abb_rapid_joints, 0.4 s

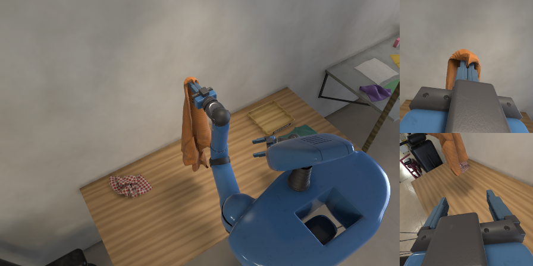R joints 32 5 114 69 -97 -62, 509 -236 1180, 54 76 -38, 82 -58 0, 86. L joints -22 71 117 -22 -95 -3, 625 83 1745, 100 -1 3, -1 -100 0, 5. Torso joints 837. Base. Camera -346 619 2741, 56 -32 -77, -53 -85 -3
T_ROB_R: MoveAbsJ [31.5,4.7,114.3,68.8,-97.3,-61.7], vmax, fine, tool0;
T_ROB_R: g_MoveTo 86.2;
T_ROB_L: MoveAbsJ [-22.3,71.1,116.9,-21.8,-95.5,-2.9], vmax, fine, tool0;
T_ROB_L: g_MoveTo 4.6;
Set_torso [836.8];
Set_base [0.0,0.0,0.0];

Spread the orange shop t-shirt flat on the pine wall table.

T_ROB_R: MoveAbsJ [31.4,4.6,114.4,68.7,-97.3,-61.6], vmax, fine, tool0;
T_ROB_L: MoveAbsJ [-22.1,71.1,117.0,-21.7,-95.5,-2.9], vmax, fine, tool0;
T_ROB_L: g_MoveTo 2.2;
Set_base [0.0,-0.2,0.0];
